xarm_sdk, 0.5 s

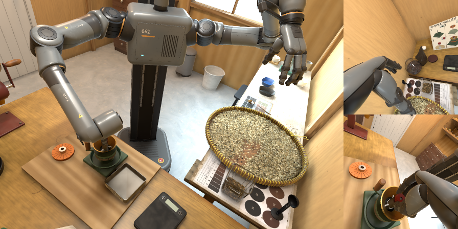R 454 -245 890, 1 2 -100, -98 -18 -1, 18, tips 17 31 123, 25 65 124, 6 66 124, -13 42 57. L 524 305 1281, 0 0 -100, -100 0 0, 96, tips 17 13 122, 29 -106 123, 6 -107 125, -18 -107 121. Base. Camera 1018 -179 1557, -71 25 -66, 19 97 16
right.set_servo_cartesian([454.1, -245.2, 890.1, -179.4, 0.9, -79.4])
right.set_gripper_position(162)
right.move_thumb(17.5, 30.5, 122.7)
right.move_index(25.1, 65.0, 124.5)
right.move_middle(5.6, 65.6, 123.9)
right.move_ring(-13.5, 42.1, 57.1)
left.set_servo_cartesian([524.1, 305.4, 1280.9, 180.0, 0.0, -90.0])
left.set_gripper_position(850)
left.move_thumb(16.9, 12.7, 121.9)
left.move_index(29.1, -106.0, 123.5)
left.move_middle(5.6, -106.9, 124.6)
left.move_ring(-18.0, -107.0, 121.0)
base.move(0.0, 0.0, 0.0)

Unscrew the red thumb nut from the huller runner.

right.set_servo_cartesian([454.3, -241.5, 890.2, -179.4, -0.2, -10.3])
right.set_gripper_position(31)
right.move_thumb(20.4, 57.6, 112.3)
right.move_index(24.2, 50.4, 119.9)
right.move_middle(5.6, 52.5, 118.5)
right.move_ring(-13.3, 41.3, 57.6)
left.set_servo_cartesian([523.7, 305.6, 1281.1, 180.0, -0.1, -90.1])
